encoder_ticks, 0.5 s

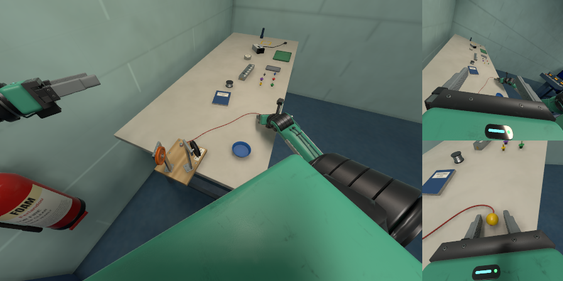R joints -20 40 23 115 18 -54 -147, 505 -606 826, 73 -37 -57, -45 -89 -1, 50. L joints 56 43 -36 121 -84 42 6, 541 57 1214, 29 -95 -7, -91 -30 29, 110. Torso joints 603. Camera 119 -38 1388, 54 -31 -79, -50 -87 0
1824,2507,2307,3351,2256,1432,376,50,2690,2539,1641,3430,1090,2521,2114,110,603

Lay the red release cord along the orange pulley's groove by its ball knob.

1827,2508,2298,3340,2252,1443,380,10,2689,2539,1641,3430,1090,2521,2114,110,604
